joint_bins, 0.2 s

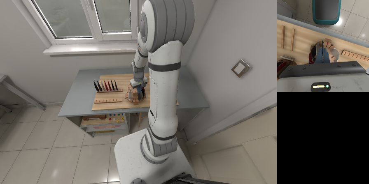R joints 6 16 129 -1 39 -11, 434 -45 173, -7 -1 -100, -10 100 0, 2. Torso joints 516. Base. Head -20 52. Camera -5 124 760, 58 -22 -78, -35 -94 0

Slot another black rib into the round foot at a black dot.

128 133 125 128 127 128 0 128 128 128 128 128 128
